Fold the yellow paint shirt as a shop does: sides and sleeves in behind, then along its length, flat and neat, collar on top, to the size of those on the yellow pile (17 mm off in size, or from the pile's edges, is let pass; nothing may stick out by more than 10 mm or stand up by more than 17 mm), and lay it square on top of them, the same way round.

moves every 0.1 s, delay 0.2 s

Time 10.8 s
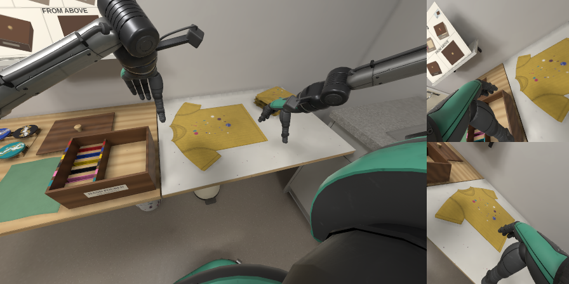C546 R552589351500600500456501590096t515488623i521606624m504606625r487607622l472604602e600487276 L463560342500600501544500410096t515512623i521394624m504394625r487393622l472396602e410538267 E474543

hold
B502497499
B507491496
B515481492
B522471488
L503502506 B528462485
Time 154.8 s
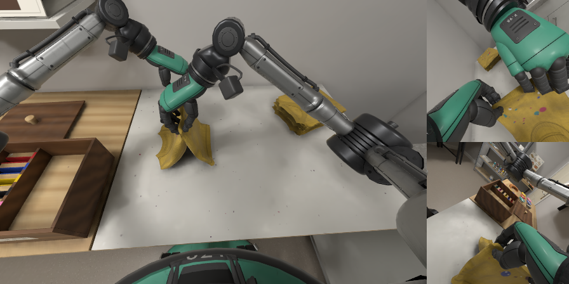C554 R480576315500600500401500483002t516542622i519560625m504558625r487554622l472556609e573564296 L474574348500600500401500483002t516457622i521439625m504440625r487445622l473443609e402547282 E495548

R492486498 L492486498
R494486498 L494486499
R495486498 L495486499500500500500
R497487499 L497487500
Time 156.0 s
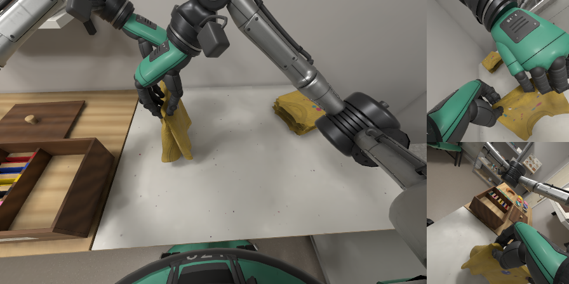C554 R474560314500600500401500484002t516542622i519560625m504558625r487554622l472556609e565556301 L469559347500600500401500483002t516457622i521439625m504440625r487445622l473443609e400541282 E495548

R500498500
hold
hold
hold
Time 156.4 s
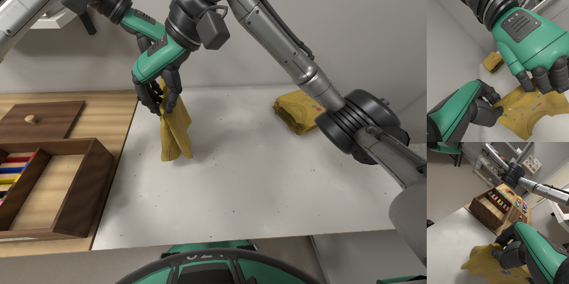C554 R474559314500600500401500483002t516542622i519560625m504558625r487554622l472556609e565556301 L469558347500600500401500483002t516457622i521439625m504440625r487445622l473443609e400540282 E495548

hold
hold
hold
hold
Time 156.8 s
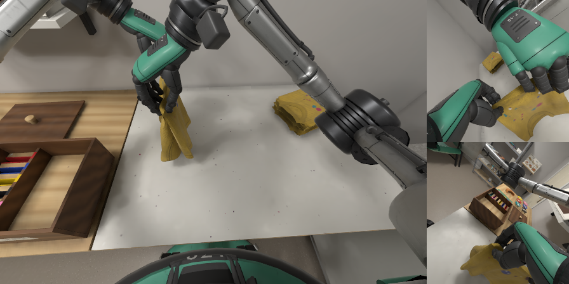C554 R474559314500600500401500483002t516542622i519560625m504558625r487554622l472556609e565556301 L469558347500600500401500483002t516457622i521439625m504440625r487445622l473443609e400540282 E495548

hold
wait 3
B500494500
B500484500
L502499500 B500471500
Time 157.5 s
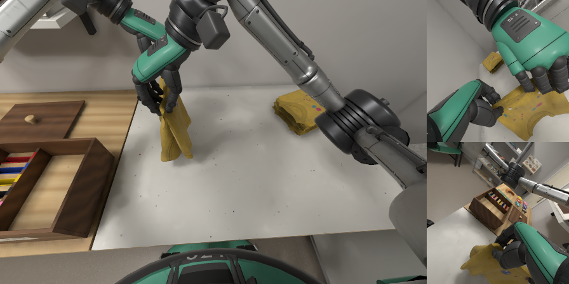C554 R475559314500600500401500483002t516542622i519560625m504558625r487554622l472556609e566556301 L469558347500600500401500483002t516457622i521439625m504440625r487445622l473443609e401540283 E495548

B500460499
B500450499
B500443499
B500439499
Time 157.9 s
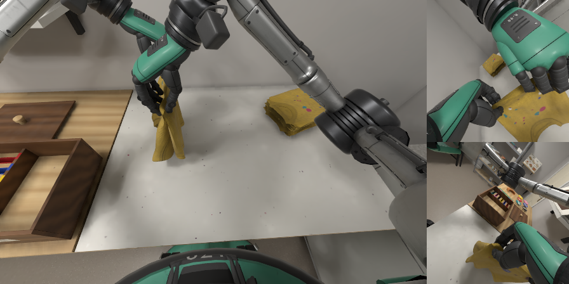C554 R475559314500600500401500483002t516542622i519560625m504558625r487554622l472556609e562556301 L469558347500600500401500483002t516457622i521439625m504440625r487445622l473443609e397540282 E495548

B500437499
B500438499
B500442499
B500448499
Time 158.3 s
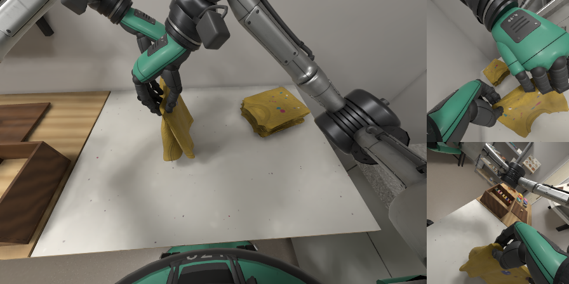C554 R474559314500600500401500483002t516542622i519560625m504558625r487554622l472556609e565556301 L469558347500600500401500483002t516457622i521439625m504440625r487445622l473443609e400540282 E495548

B500456499
B500466500
B500478500
B500489500
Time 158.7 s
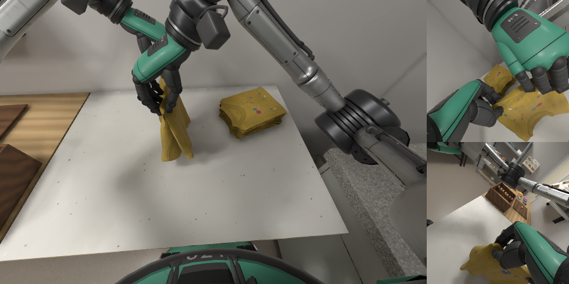C554 R474559314499600500401499484002t516542622i519560625m504558625r487554622l472556609e564556301 L468558347499600500401499483002t516457622i521439625m504440625r487445622l473443609e399540282 E495548

hold
hold
hold
hold
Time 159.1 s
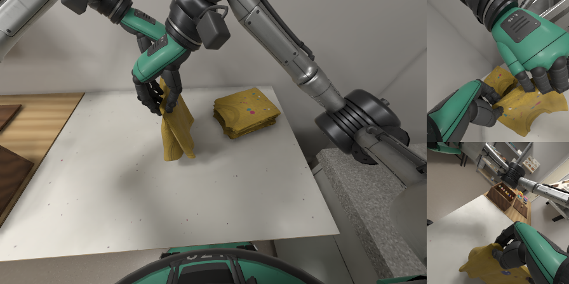C554 R475559314500600500401500484002t516542622i519560625m504558625r487554622l472556609e565556301 L469558347500600500401500483002t516457622i521439625m504440625r487445622l473443609e400540283 E495548

hold
hold
hold
hold
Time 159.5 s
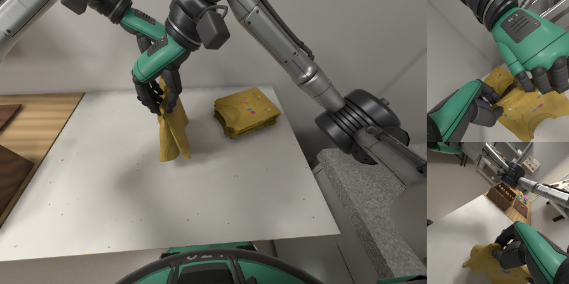C554 R474559314500600500401500483002t516542622i519560625m504558625r487554622l472556609e565556301 L469558347500600500401500483002t516457622i521439625m504440625r487445622l473443609e400540282 E495548

hold
hold
hold
hold
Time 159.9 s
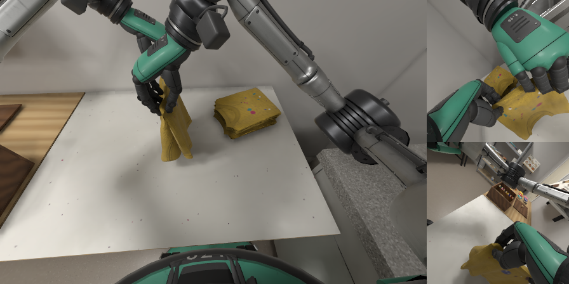C554 R474559314500600500401500483002t516542622i519560625m504558625r487554622l472556609e565556301 L469558347500600500401500483002t516457622i521439625m504440625r487445622l473443609e400540282 E495548

hold
hold
hold
hold
